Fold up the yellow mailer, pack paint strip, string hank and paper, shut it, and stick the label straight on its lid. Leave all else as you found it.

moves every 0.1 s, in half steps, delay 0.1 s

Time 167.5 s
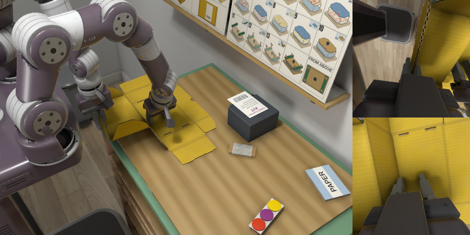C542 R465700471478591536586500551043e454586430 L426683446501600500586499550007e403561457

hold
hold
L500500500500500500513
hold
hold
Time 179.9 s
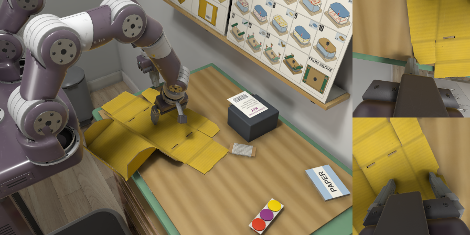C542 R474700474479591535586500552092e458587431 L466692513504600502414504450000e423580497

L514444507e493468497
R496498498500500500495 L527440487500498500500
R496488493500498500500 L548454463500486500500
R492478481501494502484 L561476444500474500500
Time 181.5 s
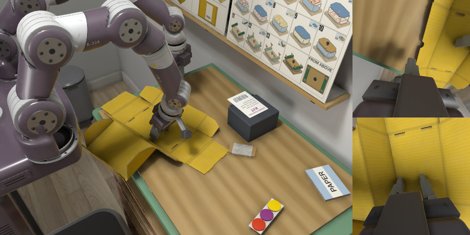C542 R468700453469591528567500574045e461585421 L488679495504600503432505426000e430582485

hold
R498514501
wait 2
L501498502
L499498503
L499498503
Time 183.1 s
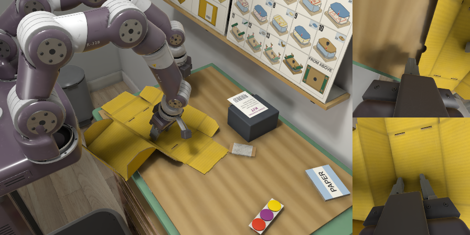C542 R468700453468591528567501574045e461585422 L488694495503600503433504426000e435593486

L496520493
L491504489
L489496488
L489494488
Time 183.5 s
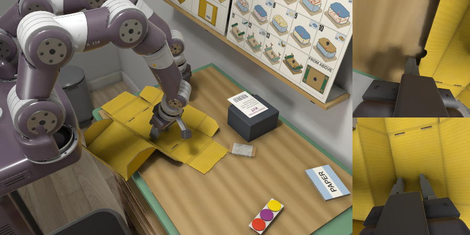C542 R468700453468591528567501574045e461585422 L487698494504600503433505426000e435593485

L489482488497500502500
L488468486494500506500
L482464481493500507500
L474466472493500507500
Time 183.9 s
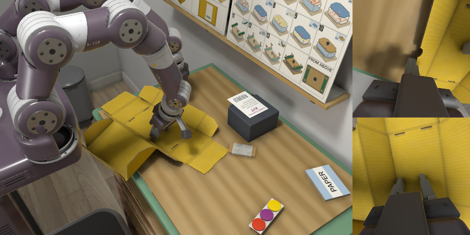C542 R468700453468591528567501574045e461585422 L485694491502600501433502426000e433590484

L466476463491500508500
L460488455489500509500
L455504451491500508500
L457518454
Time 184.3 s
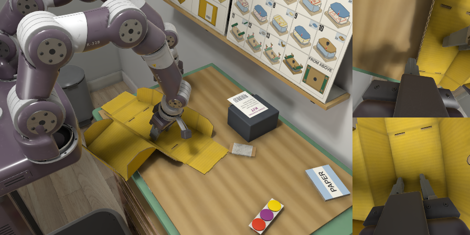C542 R468700453468591528567501574045e461585422 L478688484497600495433494426000e430583482

L464528461497500502500
L466540467
L476540478
R502500499500500500500 L506498501500500500500
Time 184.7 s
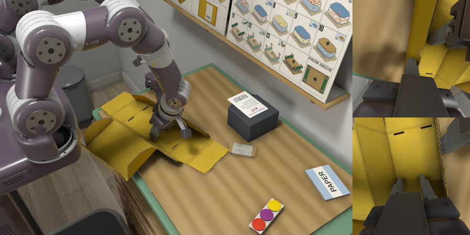C542 R468700453469591528567501574044e461585422 L471692476495600493433491426000e429582478

hold
hold
hold
hold
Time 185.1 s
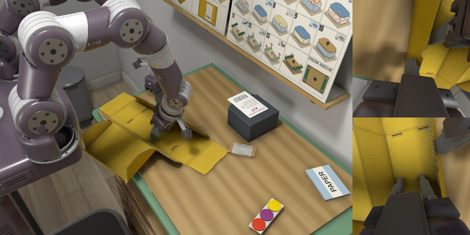C542 R468700453468591528567501574044e461585421 L472691476495600493433491426000e429582478

hold
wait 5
R498502501500500500478
hold
hold
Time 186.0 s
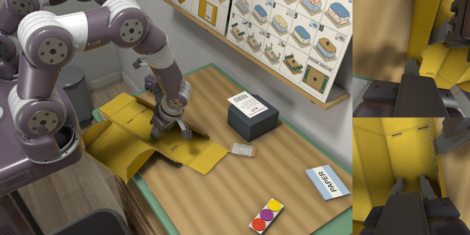C542 R468700453468591528567501574044e461585421 L471691476495600493433491426000e429581478

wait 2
R498504501
R498508501
R498510501 L494502494
L489508488
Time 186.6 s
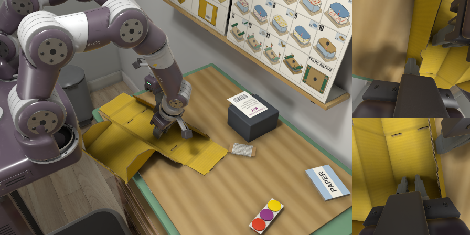C542 R469700453468591528567501574022e461585421 L471691476495600493433492426000e429582478

L484512484498498501500
L486512483
L488508486
L489504488
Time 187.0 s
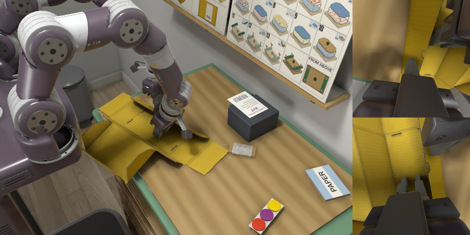C542 R469700453468591528567501574022e461585421 L470693474496600493434492426000e429582477

L491504489498498504500
hold
hold
hold
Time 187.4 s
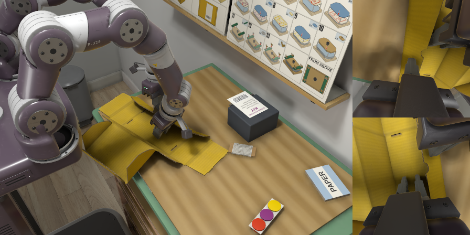C542 R469700453468591527567501574022e461585421 L469694474496600493434492425000e429582476

R498510501
hold
L499492498498500501500
L506476506502500499500
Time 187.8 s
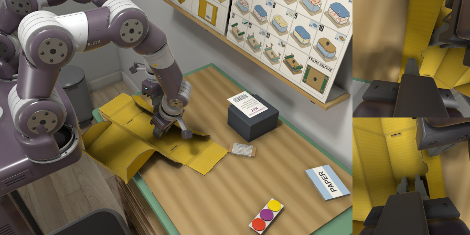C542 R469700453468591527567501574022e461585421 L469694473495600493434492425000e429582476

L516460520506500494500
L528450534509500492520
L526456538505500497500
L512470533496500505540
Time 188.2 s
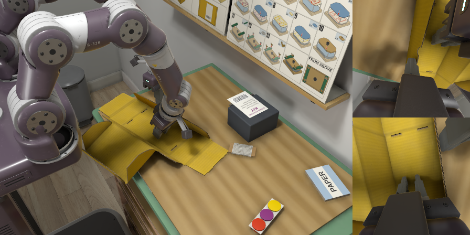C542 R469700453468591528567501574022e461585421 L472686477499600497434497425000e427577477

L502482528486500512524
L495490525483500514500
L495496518486500512500
L498498508
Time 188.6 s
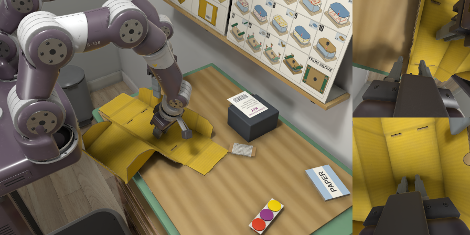C542 R469700453468591528567501574022e461585421 L473681484491599488434486426044e428579485

hold
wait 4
L499500498
hold
hold
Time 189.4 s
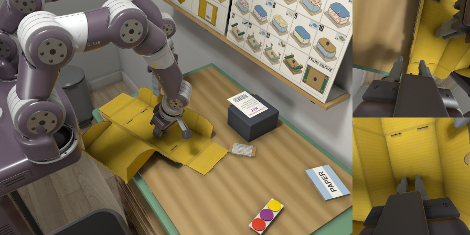C542 R469700453468591528567501574022e461585421 L473682485490599487435484426044e428579485

L498504501500500500497
L496524498498500501500
L494544492497500502500
L492552488498500504500
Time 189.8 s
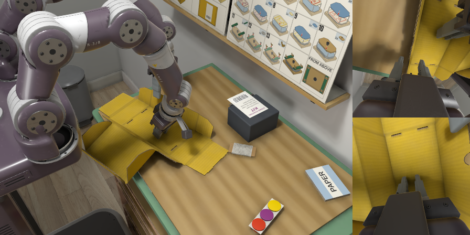C542 R469700453468591528567501574022e461585421 L473685484489598486435483426041e429580485

L493546490497500502500
L497526495
L499508498
hold
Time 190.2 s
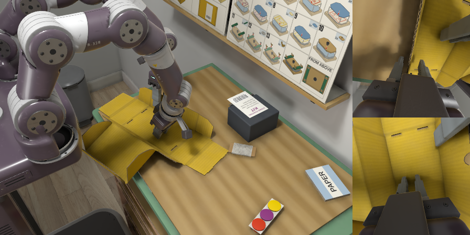C542 R469700453468591528567501574022e461585421 L472693483488598484435480427041e432587485

L499500498500500500479
hold
hold
hold
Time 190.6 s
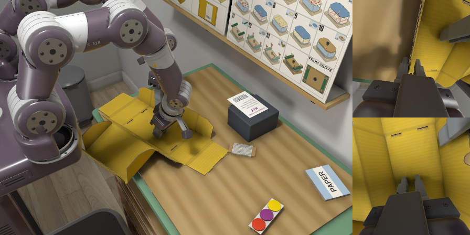C542 R469700453468591528567501574022e461585421 L472693482488598484435480427021e432587485

L500498500500500500480
hold
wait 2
R498506501
R498494501
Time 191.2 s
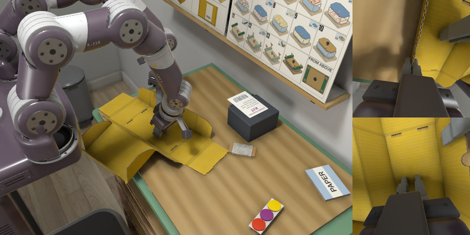C542 R469700453468591528567501574022e461585421 L472693482488598484435480427007e432587485

R498480504500502500507
R497478517500506500500
R498488530500512500513 L497498502
R500498539500516500500 L501498516500508500500
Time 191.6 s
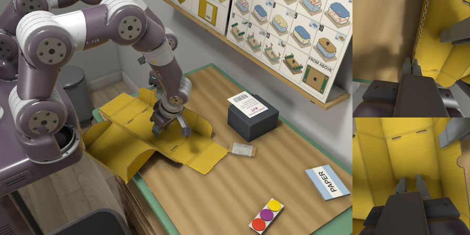C542 R469697455469591528569501573029e460583422 L472693483488598484435480427007e432587485

R502500542502516499508 L508500533500516500500
R502500542501516497500 L512500543500520500500
R502498542501516497507 L513500544502522499500
R501498540502516499500 L512498543502522499500
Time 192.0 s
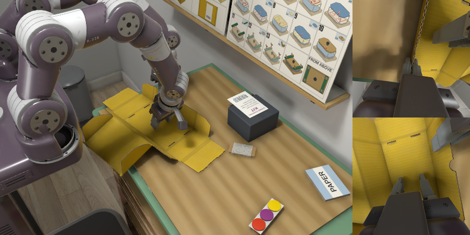C542 R469698463473591532577501564043e458583426 L474693489486598485428480434007e432589488

R500498539500516500506 L511498541502522499500
R501500538500514500500 L509500539502520499500
R501500533502512499500 L510500537502516499500
R499498520502508499500 L506500520502510499500
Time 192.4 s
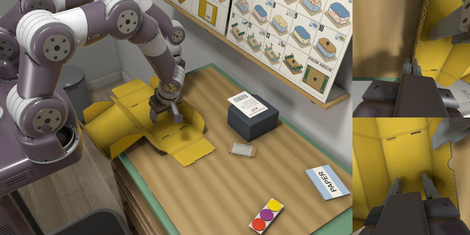C542 R470698473478591535584500554056e456585431 L477693499484598489417480448007e434594493

L499498506
hold
Le511494505
Le511496505
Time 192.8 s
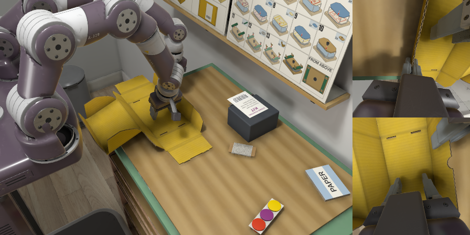C542 R470697475479591536586500551056e456584431 L478693500484598490416481450007e434594493

Le511496505
R499500498
R501500497
hold
R500500500
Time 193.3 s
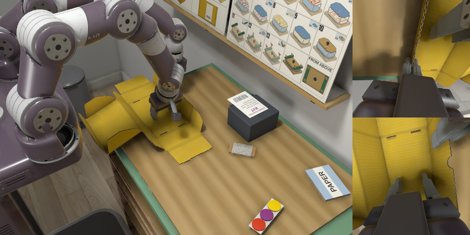C542 R470698475479591536586500552056e456585431 L478693500484598490416481450007e434594493

hold
hold
R497504499500498500534 L499498498501500494523
R497512499500498500536 L500494500502500492524
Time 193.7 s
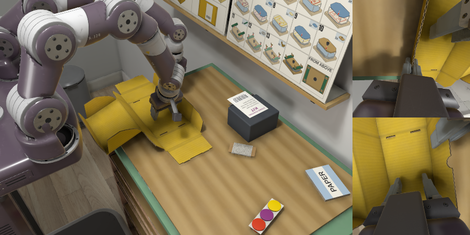C542 R470698475479591536586500552056e456585431 L478693500484598490416481450007e434594493

R497518499 L502474506503500493500
R497520499 L504452517502500496493
L498446537504500495500
R497514499 L490454560506500491487
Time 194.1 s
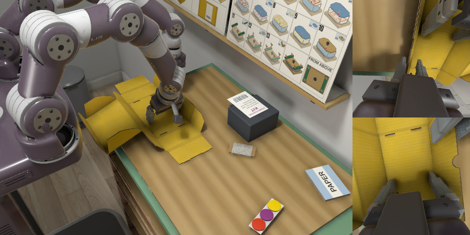C542 R470700475478591536585500552092e457587431 L478688502489599491415486450024e432589493

L479474584508500487500
L472496595510500486489
L471516589511500488500
L475536574509500489500
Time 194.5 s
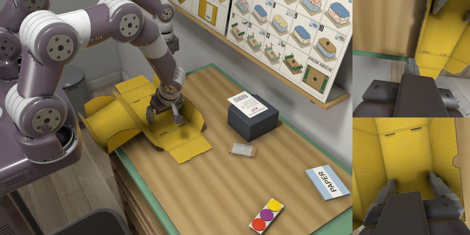C542 R470700475478591535585501552092e457587432 L474682521499600498414498449000e424582503

L485558546
L491574516
L485562496501498502500
L473540485
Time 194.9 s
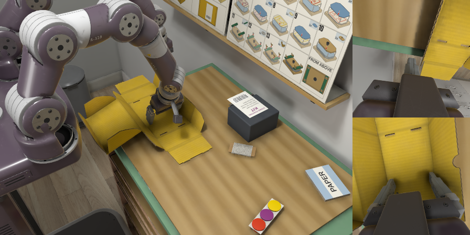C542 R470700475478591535585501552092e457587431 L470696530502600500414502449000e426590507

L463518474500500500500
L462504468
L466496463
L471492457
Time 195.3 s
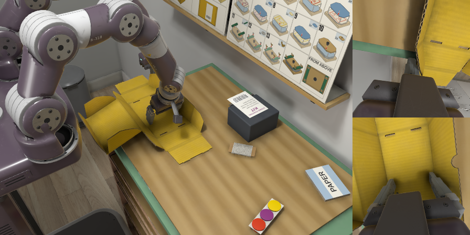C542 R470700475478591535585501552092e457587432 L463699524502600500414502448000e424586505

L479488447
L488484438
L500486432
L512492432
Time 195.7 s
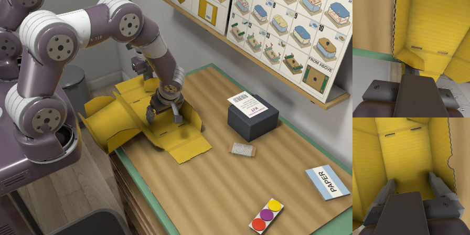C542 R470700475478591535585501552092e457587432 L459697514502600501414502448000e423582499

L529502442
L543512457
L545516474
L540514488
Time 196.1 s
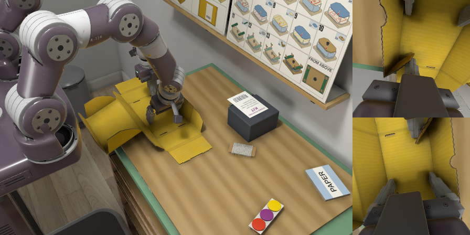C542 R470700475478591535585500552092e457587432 L465697502501600501414501448000e426583492

L524508496
L509502499
hold
L496500498
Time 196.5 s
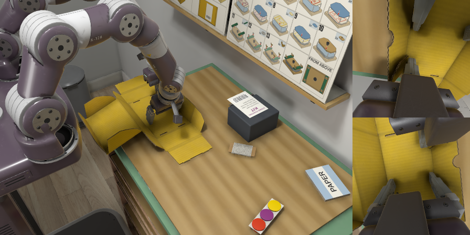C542 R470700475478591535585501552092e457587432 L470699500501600500414501448000e429587490

L479498487
L459492475
L448470472
L448446480
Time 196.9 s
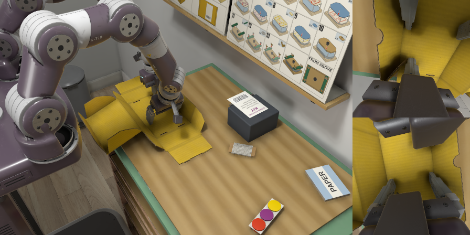C542 R470700475478591535585501552092e457587432 L466699497502600500414502448000e427584489

L454424500
L456416517
L436440519
L408474511
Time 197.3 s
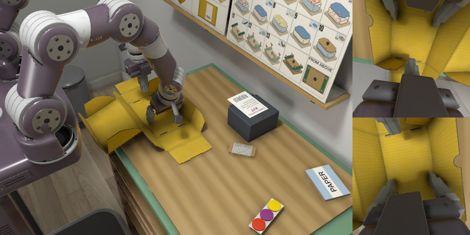C542 R470700475478591535585501552092e457587432 L454683497503600500414502448000e414566488

L395494505
L391504503
L393512502
L403520502
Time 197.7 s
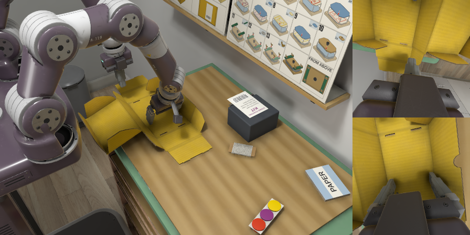C542 R470700475478591535585501552092e457587432 L435682498502600500414502448000e405561489

L435546503
L468568502
L494572506
L511560509
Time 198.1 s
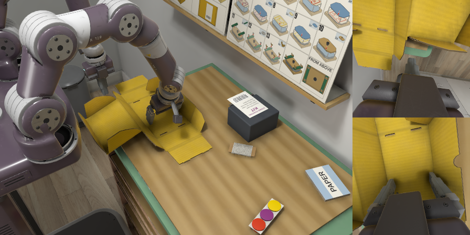C542 R470700475478591535585500552092e457587432 L420691499502600500414501448000e406566493

L527534518
L541510525
L547498527
L549498523
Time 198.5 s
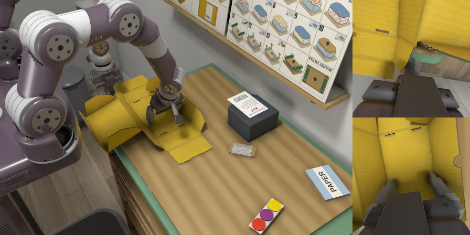C542 R470700475478591535585500552092e457587432 L425700502501600500414501448000e412574497

L551496514
L551492504
L557486491
L562482480
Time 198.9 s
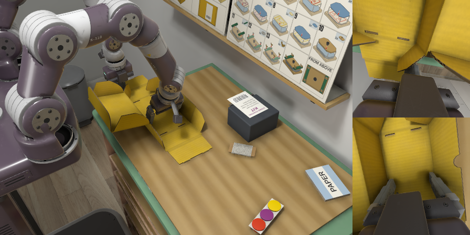C542 R470700475478591535585500552092e457587432 L437699505501600500414501448000e416576496

L558486468
L553492457
L534504446
L516514441
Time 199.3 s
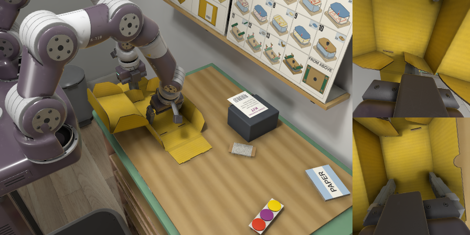C542 R470700475478591535585501552092e457587432 L450696498501600501414502448000e420577489

L499518448
L489514459
L490508478
L496502493
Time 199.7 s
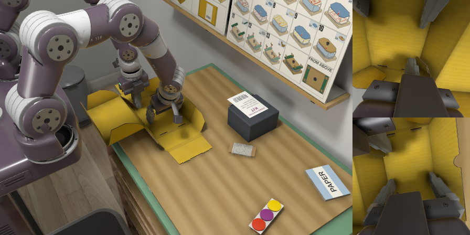C542 R470700475478591535585501552092e457587432 L450699488501600501414501448000e422578484

hold
L503498501
L521498510
L539492522500500500510
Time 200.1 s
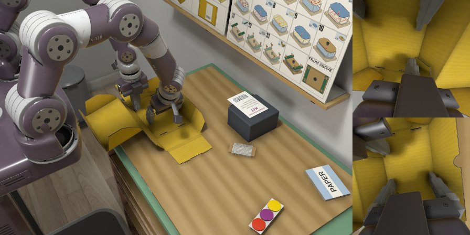C542 R470700475478591535585501552092e457587432 L449700487502600500414501448000e422578483

L537468530500500500509
L522446533500500500533
L503444529502500499500
L485454527502500499540
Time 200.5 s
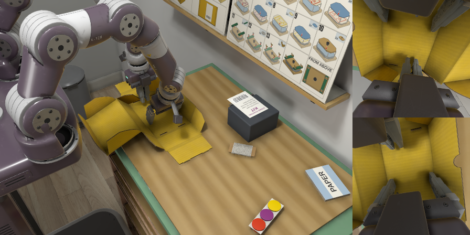C542 R470700475478591535585501552092e457587432 L456693493502600500414501448024e421576486

L477458527502500499531
L473460525502500499530
R497514499 L475462524502500499500
L481468522502500499500
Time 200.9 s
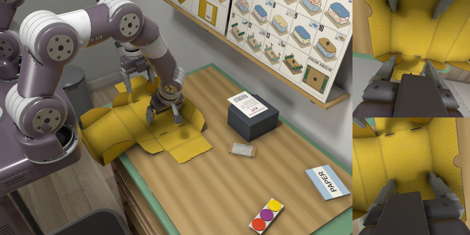C542 R470700475478591535585501553092e457587432 L452684499503600501414503448093e414568489

L489480512
L495494503
hold
hold
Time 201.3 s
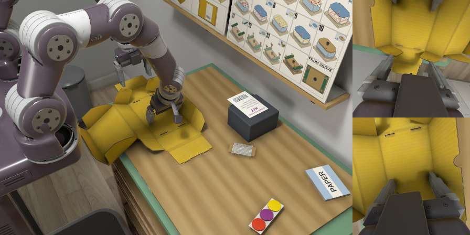C542 R470700475478591535585500553092e457587432 L450679502504600502414504448093e410564490

hold
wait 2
L503500501
hold
hold
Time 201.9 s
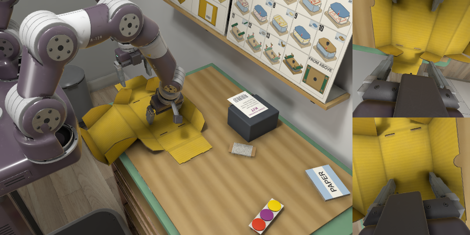C542 R470700475478591535585501553092e457587432 L450679502504600502414504448093e411565490

hold
L476498485500500500476
L452496472498500501460
L439496463498500501460
L433496461499500503460
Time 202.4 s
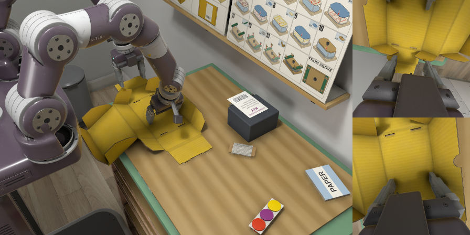C542 R470700475478591535585501553092e457587432 L443679498504600501414504448049e406561487

L430496460498500504460
L433500461498500504479
L455520472
L479538487
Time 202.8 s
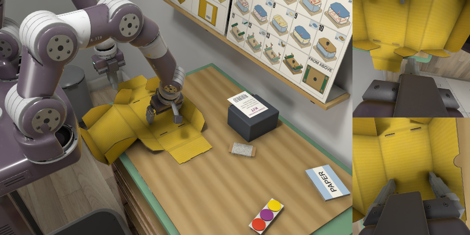C542 R470700475478591535585501553092e457587432 L430679491502600501414502448000e401558484

L500532500
L513518508
L522506514
L528500517
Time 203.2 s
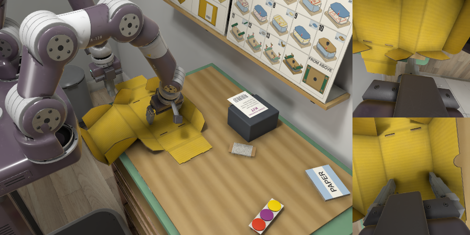C542 R470700475478591535585500553092e457587432 L429685490501600501414502448000e405562484

L535496520
L540500524
L542506527
L541512525
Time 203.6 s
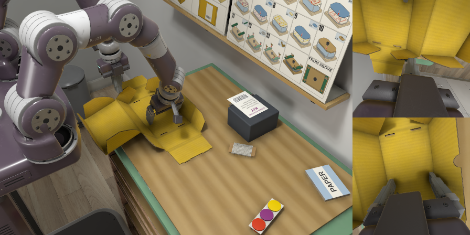C542 R470700475478591535585500553092e457588432 L436684494502600501414502449000e407563487

L533518521
L527520518
L513516508
hold
